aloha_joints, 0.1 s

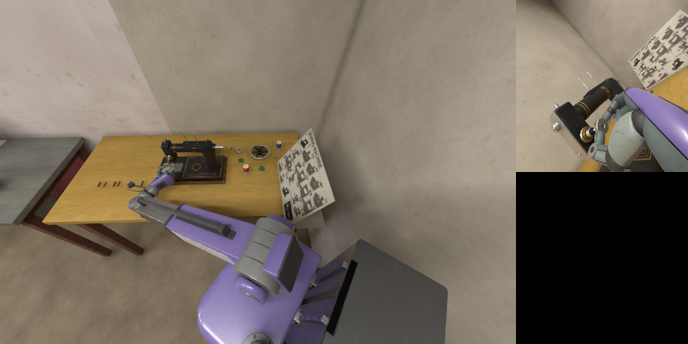R joints -8 65 221 -96 -98 -168, 727 -128 946, 63 -77 1, -75 -61 25, 3, tips 18 31 104, 18 64 104, 7 33 70, -8 29 64, -17 31 56. Torso joints 697. Base. Head -55 52. Camera 0 110 1669, 35 -50 -79, -82 -58 0
[-0.145, 1.139, 0.221, -1.678, -1.716, -2.928, 0.03, 0.018, 0.031, 0.104, 0.018, 0.064, 0.104, 0.007, 0.033, 0.070, -0.008, 0.029, 0.064, -0.017, 0.031, 0.056, 0.697, 0.000, 0.000, 0.000, -0.958, 0.908]

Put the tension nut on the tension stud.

[-0.145, 1.140, 0.221, -1.678, -1.716, -2.928, 0.00, 0.019, 0.038, 0.101, 0.019, 0.059, 0.102, 0.007, 0.033, 0.070, -0.008, 0.029, 0.062, -0.016, 0.031, 0.058, 0.697, 0.000, 0.000, 0.000, -0.958, 0.908]
